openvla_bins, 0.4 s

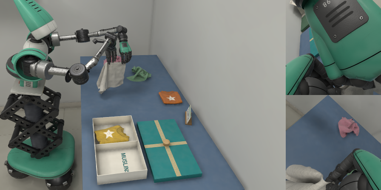R -235 -227 1752, -1 91 42, -20 -41 89, 0, tips 15 39 123, 21 50 125, 6 50 126, -12 48 122, -28 49 109. L -138 -232 1774, -4 85 53, -29 -52 80, 0, tips 15 -39 124, 22 -50 125, 4 -47 126, -13 -47 122, -28 -49 109. Base. Camera 990, 7 -85 -52

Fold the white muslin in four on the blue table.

132 148 138 150 138 126 0 128 128 128 128 128 128 128 128 128 128 128 128 128 128 128 131 149 139 130 117 110 0 128 128 128 128 128 128 128 128 128 128 128 128 128 128 128 128 128 128
